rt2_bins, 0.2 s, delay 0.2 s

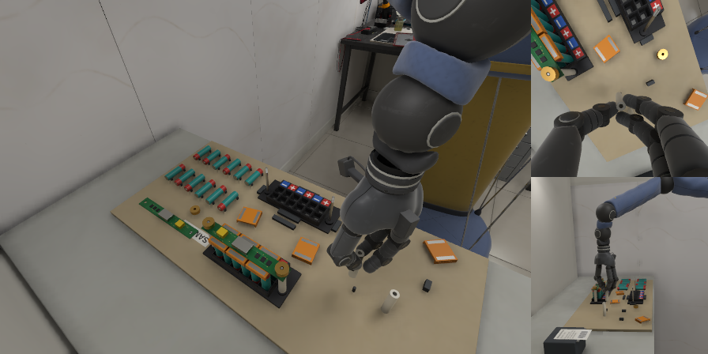R 876 -297 128, 0 0 -100, -77 64 0, 0, tips 0 -13 176, 15 14 179, -15 5 176. Base. Camera 1147 -311 529, -64 -37 -67, -46 88 -5

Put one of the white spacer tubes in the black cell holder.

0 109 96 134 128 129 133 255 128 128 128 128 128 128 128 128 128 128 128 128
